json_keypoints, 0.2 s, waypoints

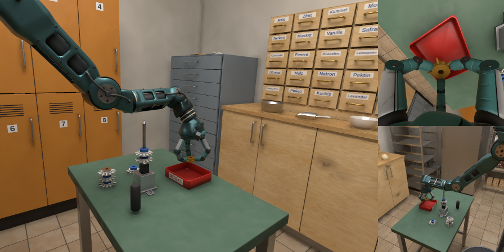R 598 -92 70, 0 -1 -100, -47 88 -1, 37, tips 0 -26 136, 24 14 136, -24 14 137. Base. Camera 25 -658 391, 68 69 -23, 72 -69 4
{"arm": {"points": [598.7, -90.9, 189.7, 611.6, -117.2, 69.8, 584.6, -66.5, 69.5], "thumb": [0.0, -25.6, 135.6], "index": [24.1, 13.9, 136.5], "middle": [-24.0, 13.9, 136.6]}, "base": [0.0, 0.0, 0.000]}

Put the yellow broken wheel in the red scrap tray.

{"arm": {"points": [598.5, -90.9, 189.8, 607.9, -110.8, 70.0, 587.8, -73.0, 69.7], "thumb": [0.0, -23.3, 134.1], "index": [16.1, 8.9, 132.4], "middle": [-16.0, 8.9, 132.6]}, "base": [-0.2, 0.0, 0.001]}
